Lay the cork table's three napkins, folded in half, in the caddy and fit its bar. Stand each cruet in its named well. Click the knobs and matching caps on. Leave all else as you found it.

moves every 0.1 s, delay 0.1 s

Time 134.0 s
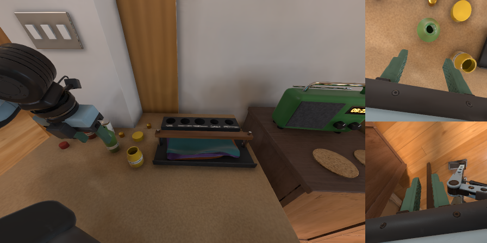C538 R609580213500600501463501407020e619547140 L436568316502597526600499496062e364537281 E522538

L500500500
hold
L500500500
L500504503
L501508507
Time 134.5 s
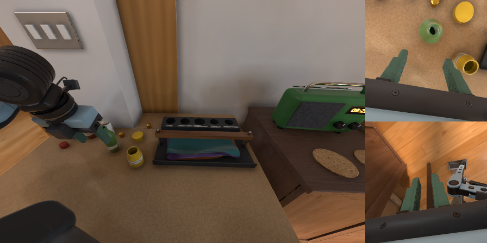C538 R609580213500600501463501407020e619547140 L435568317501597526600500496062e364537280 E522538

L501512512
L501515516
L501517517
L501517516
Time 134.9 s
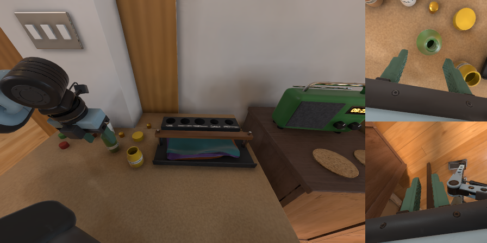C538 R609580213500600501463501407020e619547140 L435574322501597526600500496062e364538281 E522538

L501515514
L501513512
L500509509
L500505506
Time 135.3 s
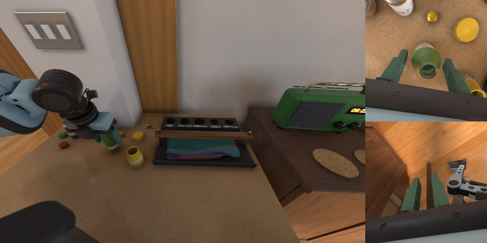C538 R609580213500600501463501407020e619547140 L436580328501597526600500496062e365539283 E522538

L500502503
hold
hold
L501500499500500500494
hold
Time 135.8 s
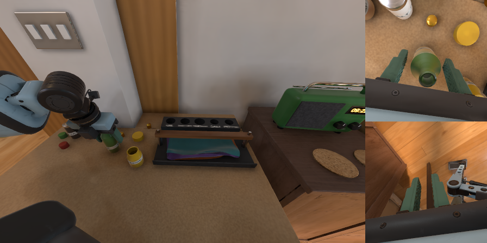C538 R609580213500600501463501407020e619547140 L436581329501597526600500496062e366539283 E522538

L500500500500500500494
hold
L500500500500500500494
hold
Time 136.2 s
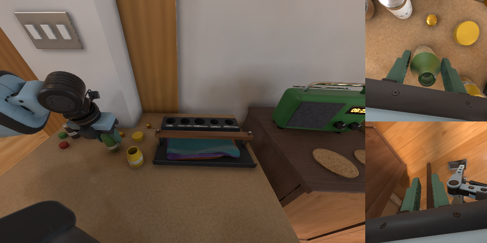C538 R609580213500600501463501407020e619547140 L436581329501597526600500496052e366539283 E522538

L500500500500500500494
hold
L500501500500500500494
hold
hold
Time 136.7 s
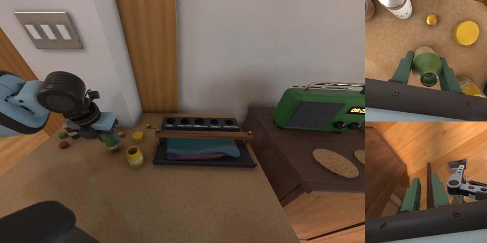C538 R609580213500600501463501407020e619547140 L436581329501597526600500496041e366539283 E522538

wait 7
L500494500
L501487500
Re499500500 L505480501e504491505
L509476502e508489509
L515478504500502500500e512489514
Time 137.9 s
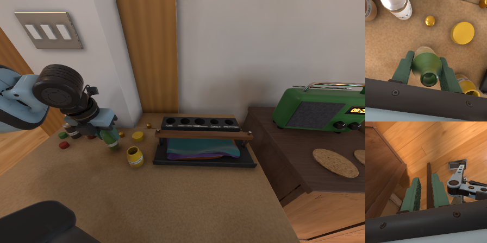C538 R610580213500600501463501407020e619547140 L437577329501597526600500496041e367538284 E522538

L522484506500503500500e517488519
L526487508500504500500
L526490509500504500500
L526493510500504500500
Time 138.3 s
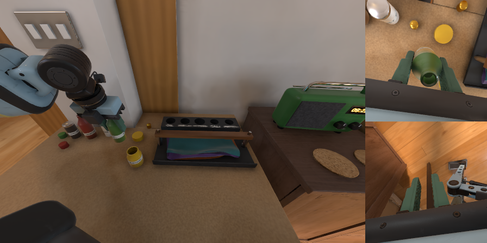C538 R609580213500600501463501407020e619547140 L446569332502597526600500492041e373532292 E522538

L527496511500504500500
L526497513501504500500
L525498515501504500500
L524499516500504499500
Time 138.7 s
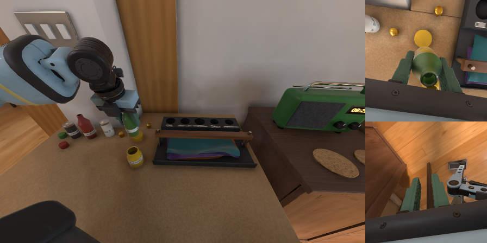C538 R609580213500600501463501407020e619547140 L457567336503597526599500486041e383529300 E522538

L523499518500504499500
L522499519500504500500
L522499519500504500500
L522499520501504500500e522494511
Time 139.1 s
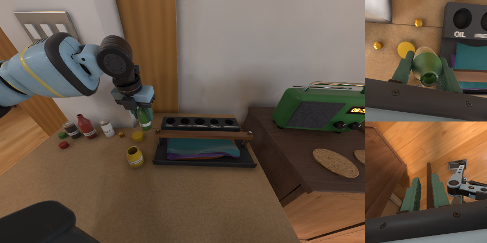C538 R609580213500600501463501407020e619547140 L467566344505597525598500480041e392528307 E522538

L521499520501503500500
L521499520500503500500
L521500520500503500500
L520504520501503500500
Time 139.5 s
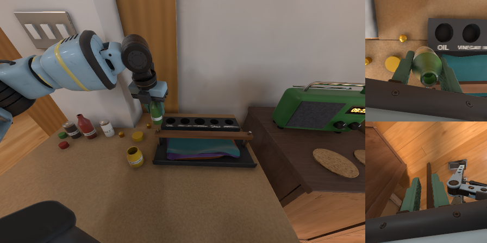C538 R609580213500600501463501407020e619547140 L476566353506597525597500475041e402526312 E522538

L519508518
L516510516500502499500
L513511513
L508509510500501500500
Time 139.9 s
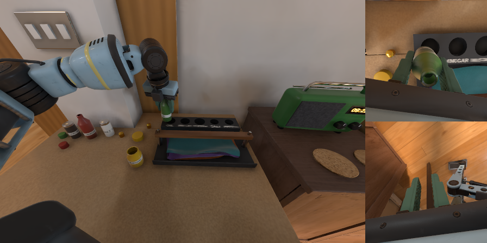C538 R609580213500600501463501407020e619547140 L484569361508597525596500472041e411527315 E522538

L505505506e507499502
L503502503e503496500
Le501498500
Re499497499
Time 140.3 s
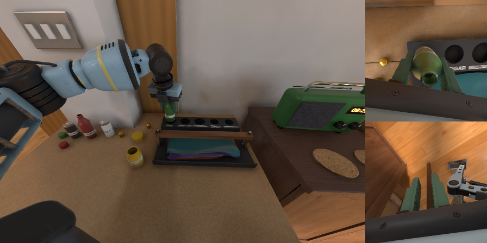C538 R609580213500600501463501407020e619547140 L487572364508597524596500471041e414528316 E522538

hold
hold
hold
L500501498
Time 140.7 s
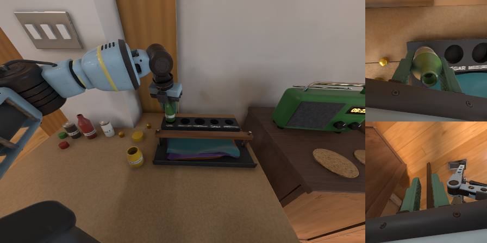C538 R609580213500600501463501407020e619547140 L487572364508597525596500471041e414528316 E522538

L501503497
L501504498
L500505500
L500505500
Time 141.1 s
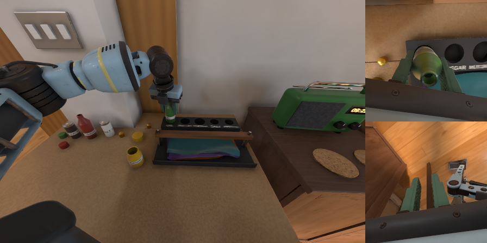C538 R609580213500600501463501407020e619547140 L487574363508597525596500471041e414528316 E522538

L500505500
L500505500
L500505500
L500505500
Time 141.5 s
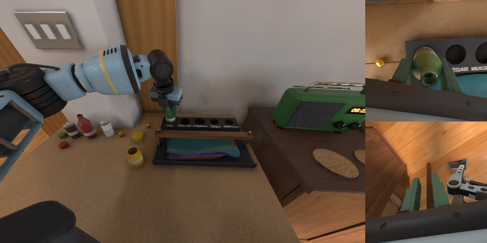C538 R609580213500600501463501407020e619547140 L487576363508597525596500471041e414529316 E522538

L500505500
L500505500
L500505500
L500505499
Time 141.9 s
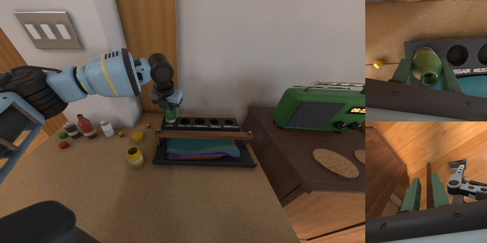C538 R609580213500600501463501407020e619547139 L487578363508597525596500471041e414530317 E522538

L500506499
L500500500
hold
hold
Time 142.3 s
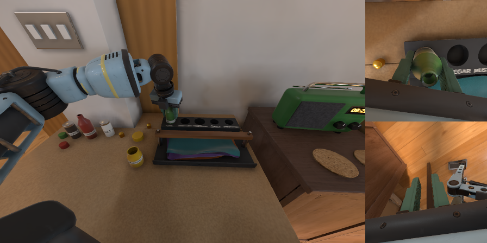C538 R609580213500600501463501407020e619547140 L487578363508597525596500471041e413531317 E522538

hold
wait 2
L500500500500500500515
hold
hold
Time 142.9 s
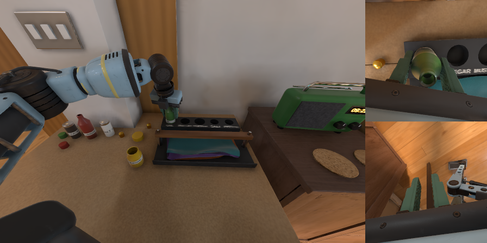C538 R609580213500600501463501407020e619547140 L487578363508597525596500471052e414531317 E522538

hold
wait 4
L499493494
L497485487
L492477478
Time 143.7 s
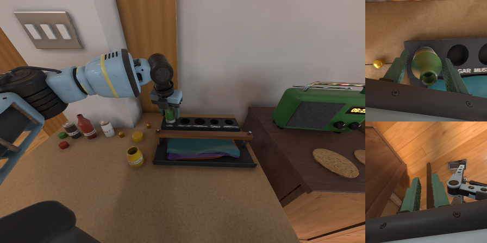C538 R609580213500600501463501407020e619547139 L487577362508597525596500471056e413530316 E522538

L486474472
L480476469500499500500
L474480469500497500500e472492487
L469485471500495500500e469492484
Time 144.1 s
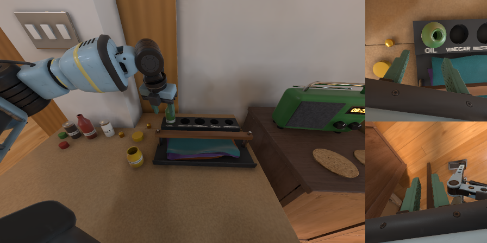C538 R609580213500600501463501407020e619547140 L482567351508596525596499471056e405527313 E522538

L465489473499494500500
L462494476499494501500
L460497479499495500500
L458501481499495500500
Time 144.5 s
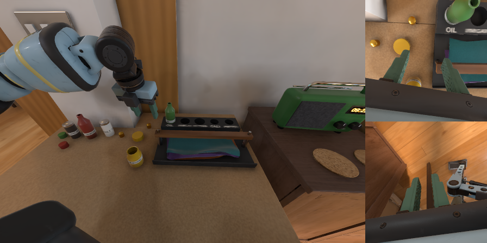C538 R609579213500600501463501407020e619547139 L467562340506596526598500479056e391525306 E522538

L456502483500495500500
L456502486500495501500
L456501488499495501500
L456502491499495500500
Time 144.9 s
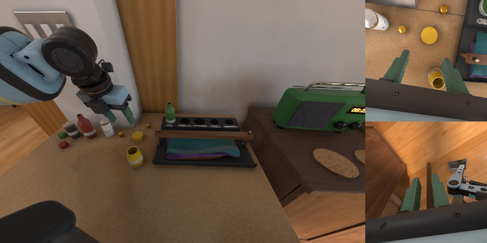C538 R609579213500600501463501407020e619547140 L449562332504596526599499486056e376530294 E522538

L456503493499496500500
L455504497500496500500
L456504500500497500500
L456507502499498501500
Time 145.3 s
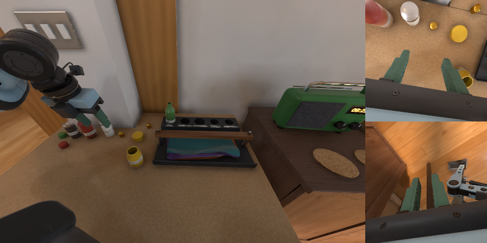C538 R609579213500600501463501407020e619547139 L429563329503596526600499493056e364537280 E522538

L457509504499498501500
L462510505500498500500
L468509505
L477507505
